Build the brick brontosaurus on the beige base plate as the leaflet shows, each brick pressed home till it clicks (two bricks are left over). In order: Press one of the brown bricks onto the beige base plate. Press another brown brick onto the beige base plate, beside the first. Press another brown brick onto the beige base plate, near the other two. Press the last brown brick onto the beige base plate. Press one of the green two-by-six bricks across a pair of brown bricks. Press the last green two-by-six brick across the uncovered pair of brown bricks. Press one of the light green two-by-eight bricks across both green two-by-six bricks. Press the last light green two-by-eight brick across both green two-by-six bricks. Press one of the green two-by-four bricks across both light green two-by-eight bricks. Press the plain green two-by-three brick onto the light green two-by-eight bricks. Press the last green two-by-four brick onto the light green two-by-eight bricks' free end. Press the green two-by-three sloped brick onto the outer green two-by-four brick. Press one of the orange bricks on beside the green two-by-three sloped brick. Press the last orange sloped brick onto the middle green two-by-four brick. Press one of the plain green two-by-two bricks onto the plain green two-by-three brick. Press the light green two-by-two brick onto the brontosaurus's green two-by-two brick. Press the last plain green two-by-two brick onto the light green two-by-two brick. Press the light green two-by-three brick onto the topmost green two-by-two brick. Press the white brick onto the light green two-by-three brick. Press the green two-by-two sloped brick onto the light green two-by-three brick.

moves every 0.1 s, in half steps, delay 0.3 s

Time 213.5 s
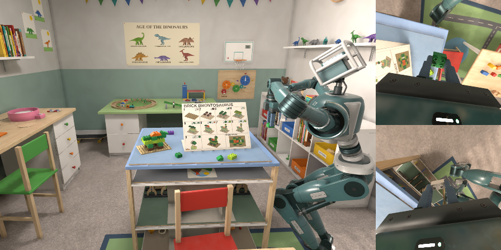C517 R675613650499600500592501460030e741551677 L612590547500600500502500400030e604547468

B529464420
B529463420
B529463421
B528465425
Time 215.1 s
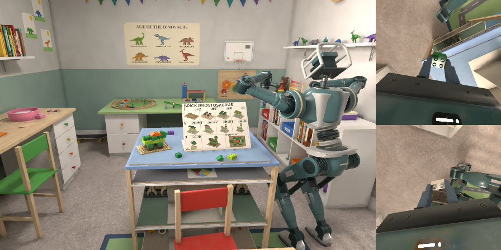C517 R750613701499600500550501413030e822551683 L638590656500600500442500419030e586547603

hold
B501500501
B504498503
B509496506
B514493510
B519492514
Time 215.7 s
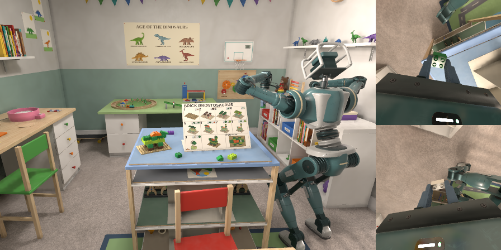C517 R749613702499600500550501413030e821551683 L638590656500600500442500418030e586547603

B523490517
B528488519
B532486522
B536485525
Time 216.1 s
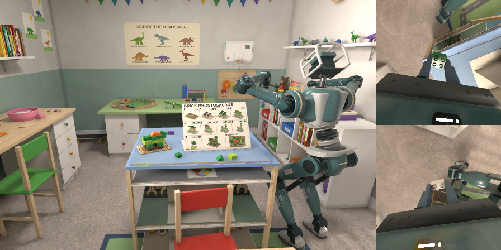C517 R747613708499600500552501415030e820551692 L637590660500600500444501417030e586547605

B540483529
B544482531
B547480534
B550479536
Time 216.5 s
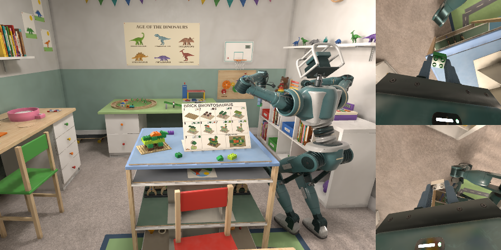C517 R741613724499600500558501418030e815551713 L634590669500600500450501414030e587547611

B554478538
B557477540
B560476542
B562474544
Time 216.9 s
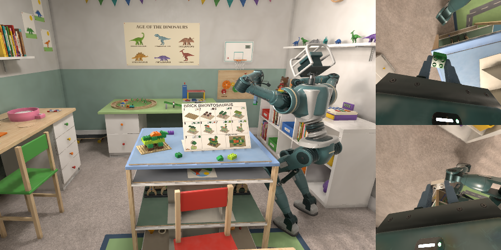C517 R731613748499600500565501424030e805551743 L630590682500600500459501409030e589547620

B565474545
B567473547
B568473548
B569472549
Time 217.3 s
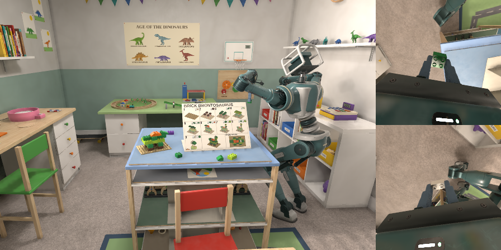C517 R714613776499600500574501433030e788551780 L622590698500600500470501405030e589547631

B570472549
B571472550
B571472550
B571472550
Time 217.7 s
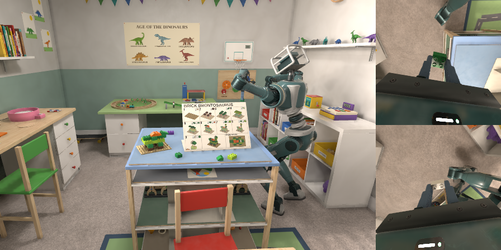C517 R691613805499600500583501444030e763551820 L610590715500600500484501401030e587547644

B571472550
B570472550
B569472549
B568472548
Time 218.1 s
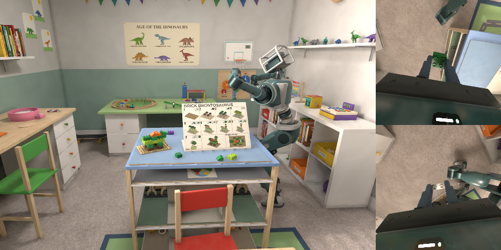C517 R662613831499600500590501457030e732551857 L596590730500600501499501400030e583547657

B567473547
B565474546
B562475544
B559476542
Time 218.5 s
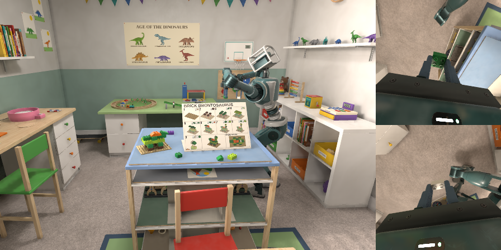C517 R630613853499600500596501471030e696551888 L580590744500600501513500401030e578547669

B557476540
B554477538
B551479536
B548481534
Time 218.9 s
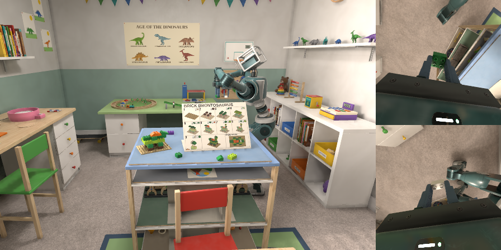C517 R599613868499600499599501484030e659551912 L564590753500600500526500404030e572547679

B544482532
B540483529
B536484525
B532486522
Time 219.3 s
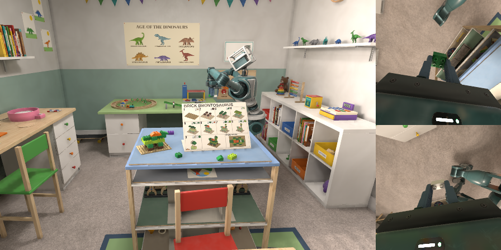C517 R573613878499600499600501494030e627551928 L549590759500600501537500407030e566547687

B528488520
B523490517
B518492513
B514494510
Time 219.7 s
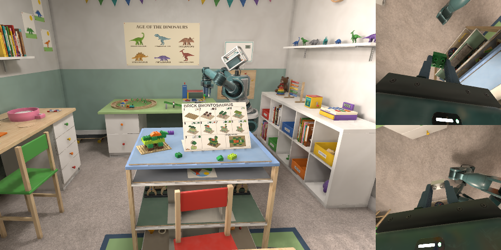C517 R553613883500600499600501502030e604551937 L539590763500600500544500410030e561547692

B510496507
B505497504
hold
hold
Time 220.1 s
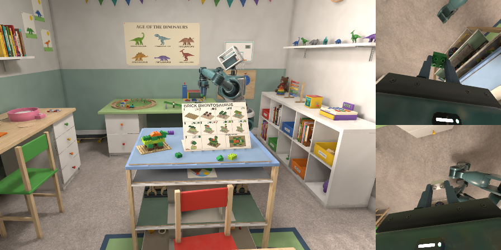C517 R542613885499600499600501506030e591551941 L533590765500600500547500412030e558547694

hold
hold
hold
hold
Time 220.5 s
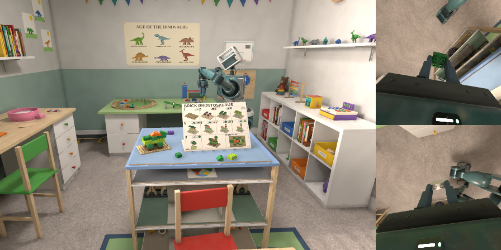C517 R540613885499600499600501507030e589551942 L532590765500600500548500412030e558547695

B502499502
B505498504
B509496507
B512494510
B515493513
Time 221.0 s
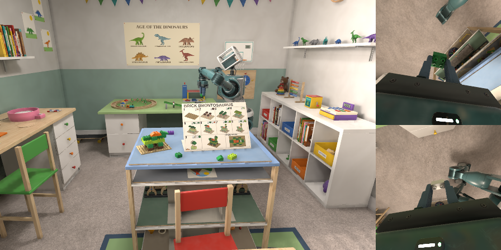C517 R540613885499600499600501507030e588551942 L532590765500600501548501412030e558547695

B519491516
B523490519
B526488521
B529487524
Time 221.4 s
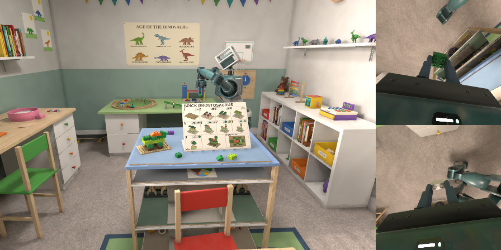C517 R532613886499600499599501511030e580551944 L529590766500600501551501414030e557547696

B532486527
B535485529
B538483531
B541482534
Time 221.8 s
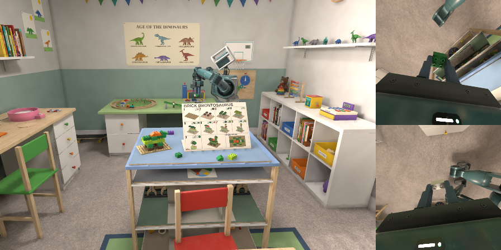C517 R517613887499600499599501517030e562551948 L521590767500600501557501418030e554547699

B544481537
B547480539
B550479541
B552478543
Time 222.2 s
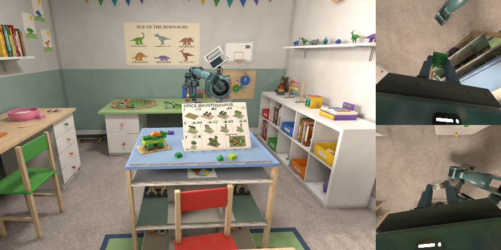C517 R495613886500600499596501526030e535551951 L510590767500600501564500423030e549547702

B554477545
B556476546
B559475548
B561474550
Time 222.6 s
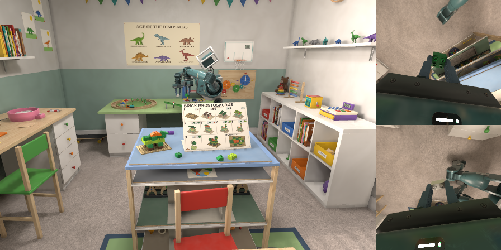C517 R466613882500600499592501538030e499551952 L496590766500600501573501432030e543547706

B563473552
B564473553
B566473554
B568473555
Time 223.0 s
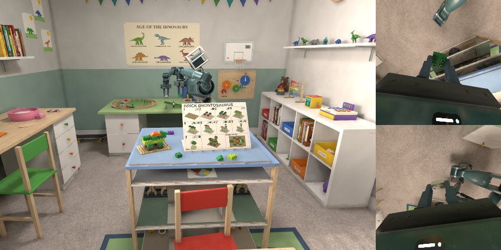C517 R433613873500600499586501551030e456551947 L480590762500600500582501443030e536547711

B569472557
B569471558
B570471558
B571471558
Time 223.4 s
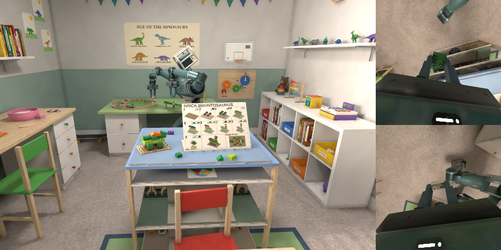C517 R399613858500600499577501564030e410551934 L463590756500600500590501457030e526547714

B572470558
B572470559
B572470559
B572471560
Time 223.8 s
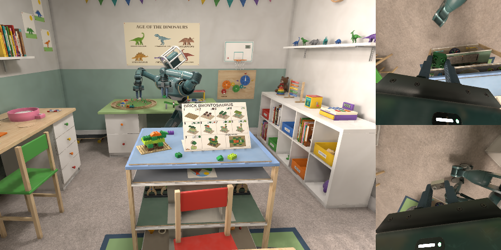C517 R365613835500600499564501577030e364551913 L446590746500600500596501474030e516547715

B572471559
B572471559
B572470558
B571471558
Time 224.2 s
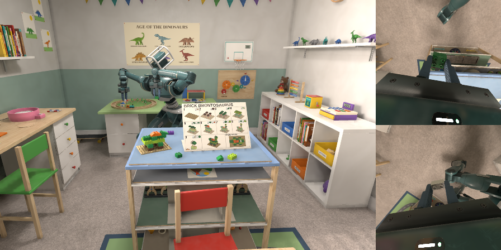C517 R336613807500600499550501587030e321551883 L431590733500600500600500491030e505547715

B569471557
B568472557
B567472555
B566473554
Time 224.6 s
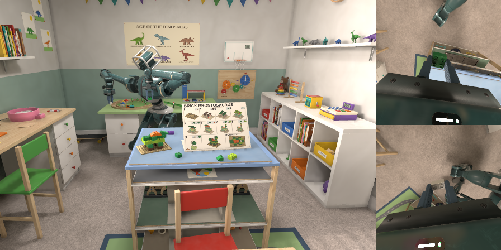C517 R312613774500600499534501594030e284551846 L418590718500600500600500508030e494547713

B565473553
B563474552
B561475550
B558475548
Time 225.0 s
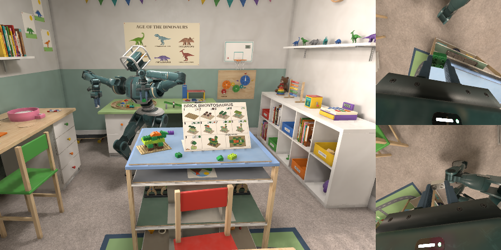C517 R295613740501600499518501598030e255551806 L409590702499600500597500524030e485547709

B556476547
B554477545
B552478543
B549479540
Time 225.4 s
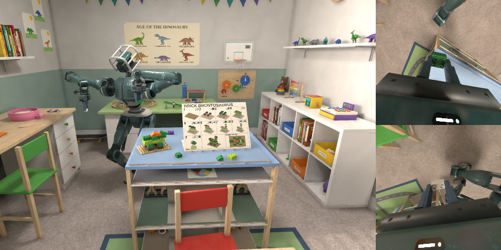C517 R285613707501600500504500600030e235551766 L403590686499600500592500538030e477547705

B547480538
B544481536
B541482534
B538483532
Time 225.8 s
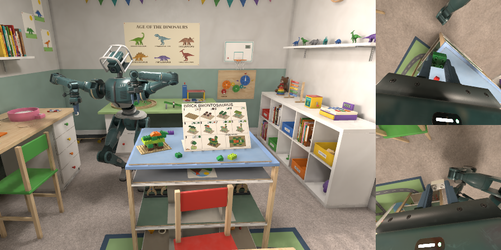C517 R280613678501600500491501600030e223551730 L400590673499600500587500550030e471547700

B535484530
B532485527
B529487524
B525489521
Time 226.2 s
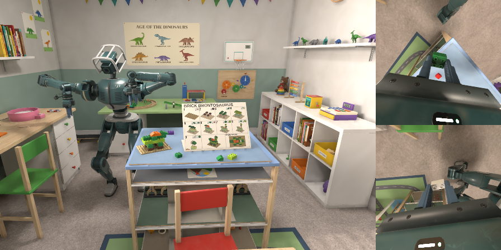C517 R279613655501600500481501598030e217551700 L399590661499600500581500558030e466547695

B522490518
B519491515
B516493513
B512495510
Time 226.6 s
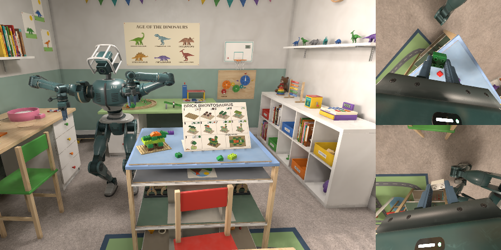C517 R279613639501600500475500597030e215551678 L399590654499600500577500563030e463547692

B508496507
B504498504
hold
hold
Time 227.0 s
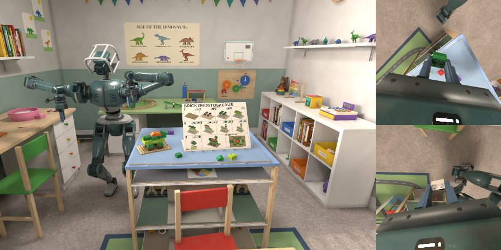C517 R280613631501600500471501596030e214551666 L399590649499600500575500566030e462547690

hold
hold
hold
L517508463500482500500
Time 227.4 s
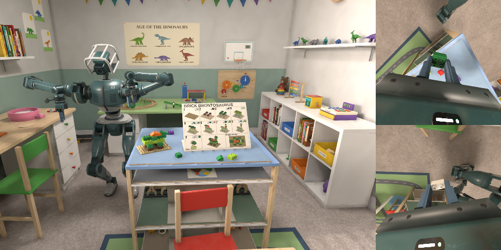C517 R280613630501600500471501596030e214551664 L399590649499600500575500566030e462547690

L536516424500464500500
L550522398500452500500
L555524388499448499500
L558526382499444499500e481496458
L559526381499444499500e475494452
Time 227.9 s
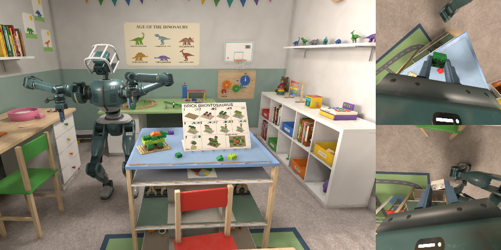C517 R280613630501600499471501596030e214551664 L402592642499600500566500575030e461548688

L558526382499444499500e470494446
L558528382499444499500
L557530381499444499500
L557532381497444497500
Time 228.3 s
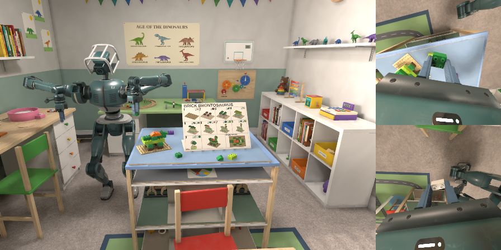C517 R280613630501600499471501596030e214551664 L414597618499600501532500595030e458547679

L555532388497446497500
L552532396499450499500
L543534410499458499500
L533536427499468499500
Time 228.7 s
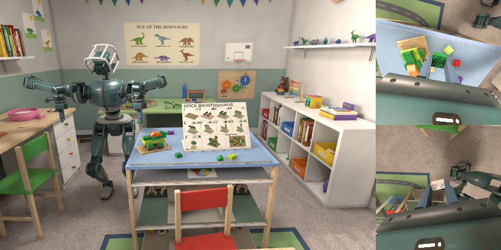C517 R280613630501600499471501596030e214551664 L426603593499600501492499600030e449549664

L522528456499480499500
L508518482
hold
L499502501
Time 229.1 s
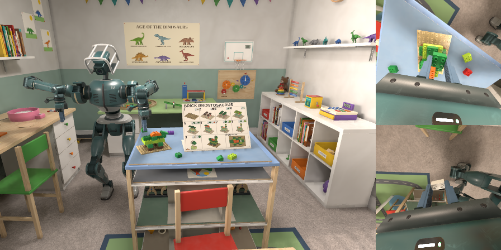C517 R280613630501600499471501596030e214551664 L435610574500600501462499592030e435556649

hold
L500500500
hold
L501506499497498500500
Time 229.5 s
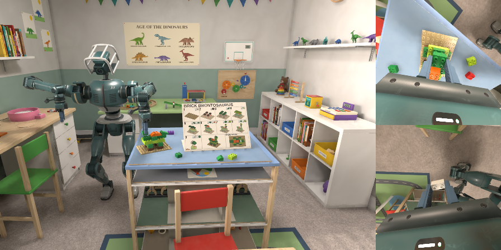C517 R280613630501600500471501596030e214551664 L436612572500600500458500591030e433558647

L503512497497496500500
L504514499
L500512500500498500500
L500510500
L500508500
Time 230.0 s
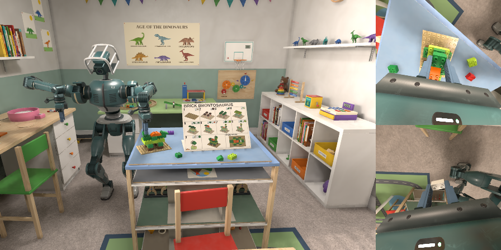C517 R280613630501600500471501596030e214551664 L437614572500600499457501590030e434559647

L500512500
L500518500
L500524500
L500526500
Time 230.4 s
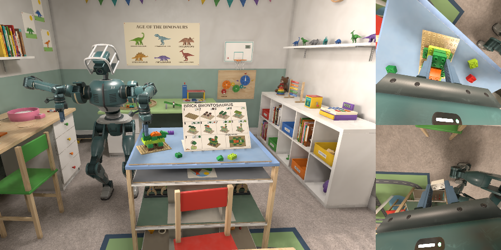C517 R280613630501600500471501596030e214551664 L437616572500600499456501590030e434559647

L500524500
hold
hold
L500512500500500500500
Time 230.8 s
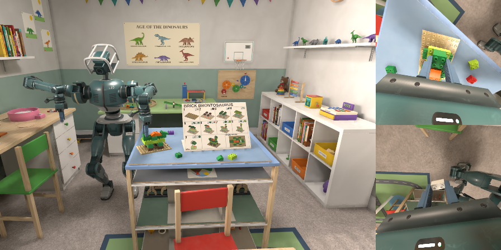C517 R280613630501600499471501596030e214551664 L437617572500600498456502590030e434560647

L500502500500500500511
L500500500
hold
hold
L501492499
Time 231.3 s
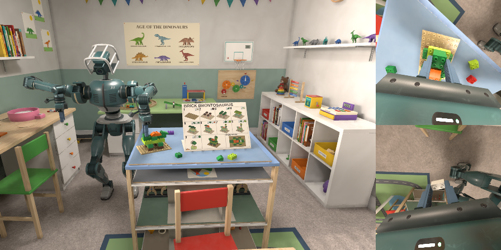C517 R280613630501600500471501596030e214551664 L437617572500600499456501590033e434560647

L501462499500506500500
L497430506500514500500
L489434532500526500500
L484458563500534500500e561456561
